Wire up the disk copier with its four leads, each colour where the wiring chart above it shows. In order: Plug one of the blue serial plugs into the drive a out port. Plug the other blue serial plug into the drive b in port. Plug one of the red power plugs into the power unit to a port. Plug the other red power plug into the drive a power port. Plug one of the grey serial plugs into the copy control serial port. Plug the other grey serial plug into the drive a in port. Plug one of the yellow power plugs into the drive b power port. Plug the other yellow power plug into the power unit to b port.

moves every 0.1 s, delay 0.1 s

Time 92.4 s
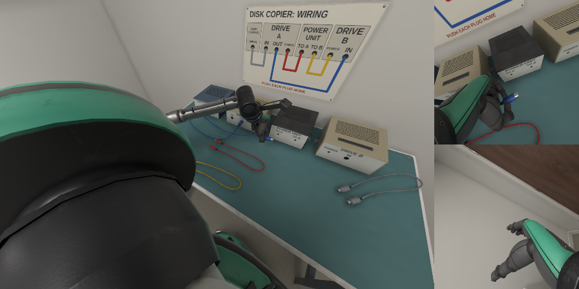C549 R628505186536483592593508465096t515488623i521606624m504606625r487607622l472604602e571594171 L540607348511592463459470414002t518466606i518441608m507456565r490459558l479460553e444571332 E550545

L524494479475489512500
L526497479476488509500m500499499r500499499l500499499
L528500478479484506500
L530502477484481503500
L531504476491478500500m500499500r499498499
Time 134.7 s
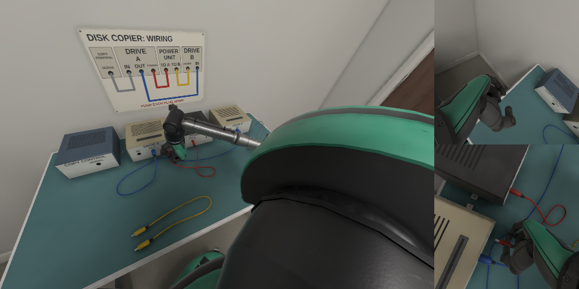C544 R457618353431573496569567527000t518538606i520558607m507545562r490543556l478542551e553577329 L377581269536564568590458492015t517475606i517432608m506457574r490460566l479461559e405553152 E450540

Rt501508496
hold
hold
R499500505501499500500
R499501510
R499501509
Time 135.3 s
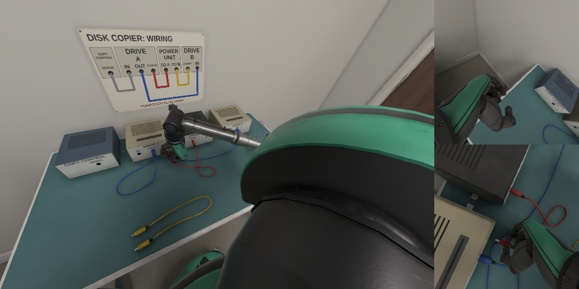C544 R457618353431573496569567528000t518538606i518558607m507545562r490543556l478542551e553577329 L377581269536564568590458492015t517475606i517432608m506457574r490460566l479461559e405553152 E450540

R498500506
R498499504
R498500504
R498500504501500501500
R498499504
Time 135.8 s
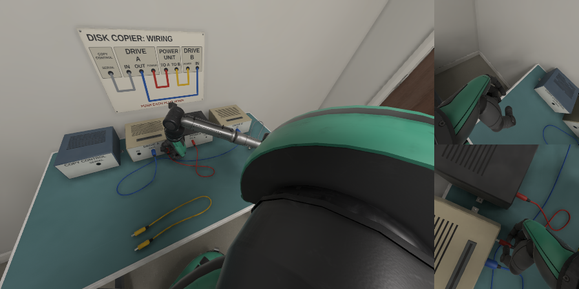C544 R456619357431573496569567529000t518538606i518558607m507545562r490543556l478542551e551577330 L377581269536564568590458492015t517475606i517432608m506457574r490460566l479461559e405553152 E450540

R499499505500500500500
R498499506t502510495i502491496
Rt502512493i502490494
Rt503513492i502488493
Rt504515491i503486492
